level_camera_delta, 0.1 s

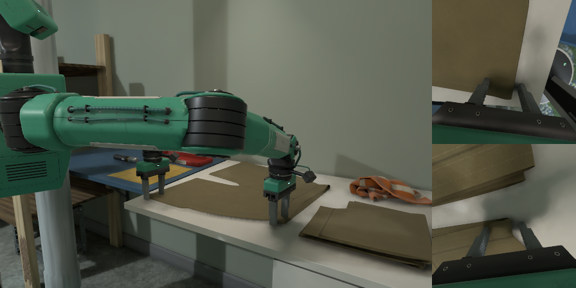R 184 368 780, 1 100 0, -63 1 -77, 60. L -217 367 962, 0 100 -1, -61 -1 -80, 57. Base. Camera 383, 0 19 98, 100 0 0

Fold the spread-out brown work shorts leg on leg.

R499506500499500501501 L500502500 B500500500
